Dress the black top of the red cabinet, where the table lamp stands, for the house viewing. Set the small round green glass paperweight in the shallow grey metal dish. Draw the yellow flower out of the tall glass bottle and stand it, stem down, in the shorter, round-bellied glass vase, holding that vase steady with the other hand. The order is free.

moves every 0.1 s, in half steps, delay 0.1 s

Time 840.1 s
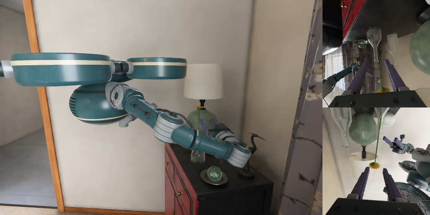C512 R546552427485485598401500484040e504542375 L528574458573534441563500578051e441555529

hold
hold
hold
hold
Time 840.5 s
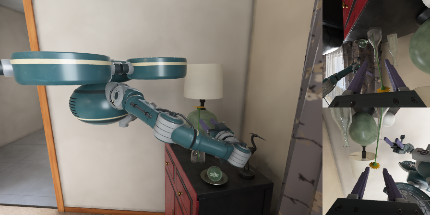C512 R547552427485485598401500484040e504542375 L527574459573534441563500578051e440555529

hold
hold
hold
hold
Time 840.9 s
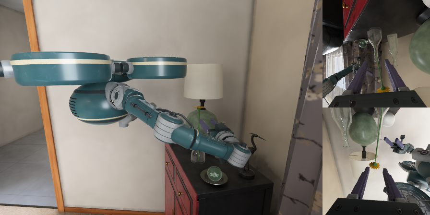C512 R547552427485485598401500484040e504542375 L527574459573534441563500578051e440555529

done
